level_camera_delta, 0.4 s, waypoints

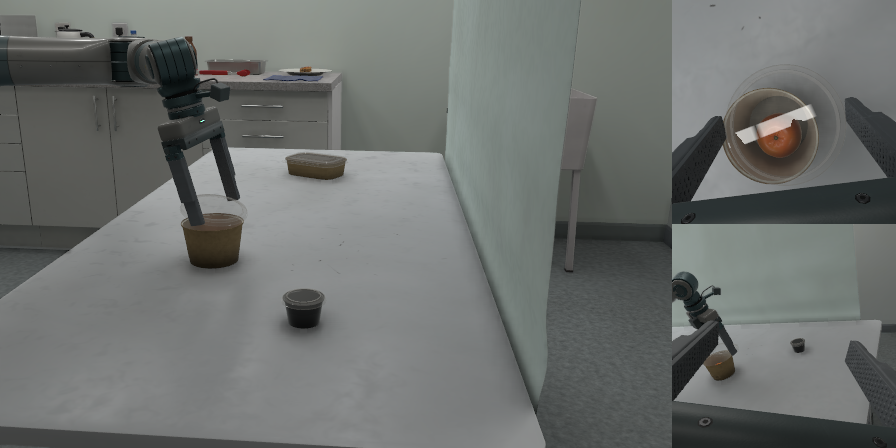R -605 103 691, 92 7 37, 33 36 -87, 128. L -214 318 1148, 24 97 1, -33 9 -94, 120. Camera 435, 0 29 96, 100 -1 0

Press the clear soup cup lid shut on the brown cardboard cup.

R500500500500500500500 L490497527487471482498
